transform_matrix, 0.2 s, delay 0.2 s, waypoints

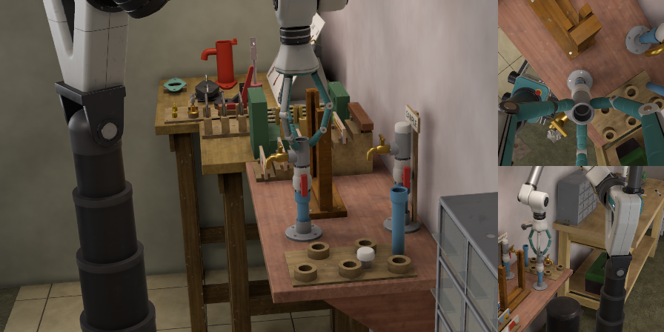R 338 -238 1004, 0 -3 -100, -12 -99 3, 25, tips 0 -17 196, 16 11 198, -17 11 198. Base. Camera -636 -1492 1550, 52 78 -35, 82 -57 -5
matrix: 0.993 -0.117 -0.002 0.338 -0.117 -0.993 -0.026 -0.238 0.001 0.026 -1.000 1.004; gripper: 0.025; thumb: 0.000 -0.017 0.196; index: 0.016 0.011 0.198; middle: -0.017 0.011 0.198
base: 0.000 0.000 0.000

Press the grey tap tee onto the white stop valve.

matrix: 0.993 -0.116 -0.004 0.337 -0.116 -0.993 -0.024 -0.238 -0.001 0.024 -1.000 1.021; gripper: 0.031; thumb: 0.000 -0.019 0.197; index: 0.018 0.013 0.198; middle: -0.019 0.013 0.198
